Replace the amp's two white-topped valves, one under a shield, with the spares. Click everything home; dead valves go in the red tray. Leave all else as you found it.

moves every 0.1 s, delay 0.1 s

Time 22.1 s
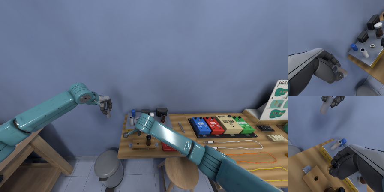C535 R488628344500600500478500598013t515530624i524557625m506558625e558595286 L441603359500600500481500402019t516471624i524437625m506437625e387567282

R504480542
R503483538
R502496527
R502509515
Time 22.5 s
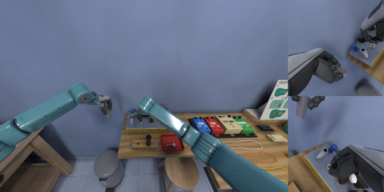C535 R490620362500600499478501598013t515530624i524557625m506558625e552585294 L441603359500600500481500402019t516471624i524437625m506437625e387567282

R501514506
R500514501
R500509500
hold
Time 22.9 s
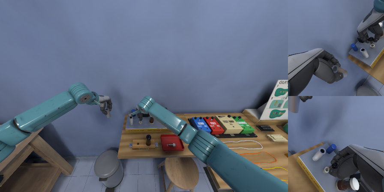C535 R490625366500600500478500598013t515530624i524557625m506558625e551585294 L441603359500600500481500402019t516471624i524437625m506437625e387567282

hold
hold
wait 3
R500503502497500498500
R499506503495500497500 Lt499493499
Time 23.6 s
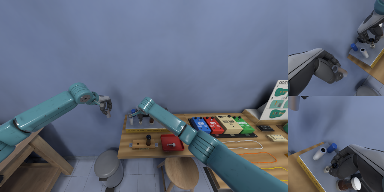C535 R491626366501600499478501598013t515530624i524557625m506558625e550584294 L441603359500600500481500402019t516471624i524437625m506437625e387567282

R499506503
R499507501
hold
hold
